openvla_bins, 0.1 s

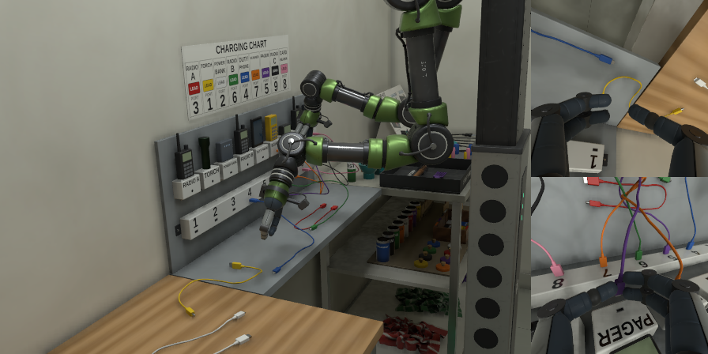R 121 -99 1937, -31 94 9, -41 -5 -91, 5, tips 0 -11 128, 12 12 131, -12 11 131. L -2 154 1417, -25 92 29, -21 24 -95, 21, tips 0 20 129, 12 -18 131, -12 -19 131. Base. Camera 646, -6 -96 -27

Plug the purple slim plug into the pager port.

126 125 129 130 121 131 0 128 128 128 128 128 128 128 128 128 128 128 128 128 128 128 43 128 128 128 128 128 128 128 128 128 128 128 128
